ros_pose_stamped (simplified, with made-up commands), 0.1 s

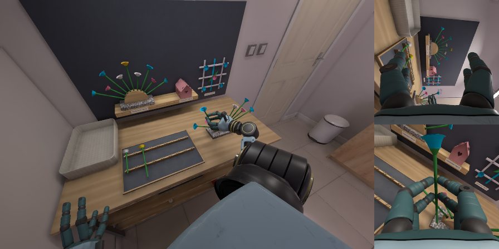R 374 -534 199, 96 -6 -27, 4 -93 37, 3, tips 19 -11 131, 19 8 131, -19 9 131, -19 -11 131. L 397 70 198, 89 -46 6, -2 8 100, 112, tips 19 66 131, 19 -66 131, -19 -66 131, -19 66 131. Base. Head -47 43. Camera 107 -61 652, 50 -53 -69, -73 -68 0
right_pose: {position: {x: 0.3743, y: -0.5336, z: 0.1990}, orientation: {x: 0.787, y: 0.129, z: 0.588, w: 0.137}}
right_gripper: {position: 0.0033}
right_thumb: {thumb_x: 0.0186, thumb_y: -0.0112, thumb_z: 0.1305}
right_index: {index_x: 0.0186, index_y: 0.0083, index_z: 0.1311}
right_middle: {middle_x: -0.0186, middle_y: 0.0087, middle_z: 0.1308}
right_ring: {ring_x: -0.0186, ring_y: -0.0105, ring_z: 0.1307}
left_pose: {position: {x: 0.3966, y: 0.0704, z: 0.1976}, orientation: {x: 0.575, y: 0.374, z: 0.358, w: 0.633}}
left_gripper: {position: 0.1117}
left_thumb: {thumb_x: 0.0186, thumb_y: 0.0661, thumb_z: 0.1310}
left_index: {index_x: 0.0186, index_y: -0.0661, index_z: 0.1310}
left_middle: {middle_x: -0.0186, middle_y: -0.0661, middle_z: 0.1310}
left_ring: {ring_x: -0.0186, ring_y: 0.0661, ring_z: 0.1310}
base: {forward: 0.0000, left: 0.0000, turn_left: 0.000}
head: {pan: -0.822, tilt: 0.754}

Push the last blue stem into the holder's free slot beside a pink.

right_pose: {position: {x: 0.3751, y: -0.5817, z: 0.2089}, orientation: {x: 0.743, y: 0.114, z: 0.613, w: 0.244}}
right_gripper: {position: 0.0000}
right_thumb: {thumb_x: 0.0186, thumb_y: -0.0098, thumb_z: 0.1300}
right_index: {index_x: 0.0186, index_y: 0.0056, index_z: 0.1302}
right_middle: {middle_x: -0.0186, middle_y: 0.0059, middle_z: 0.1296}
right_ring: {ring_x: -0.0186, ring_y: -0.0078, ring_z: 0.1293}
left_pose: {position: {x: 0.3967, y: 0.0704, z: 0.1976}, orientation: {x: 0.575, y: 0.374, z: 0.358, w: 0.633}}
base: {forward: -0.0001, left: -0.0002, turn_left: 0.000}
head: {pan: -0.821, tilt: 0.754}
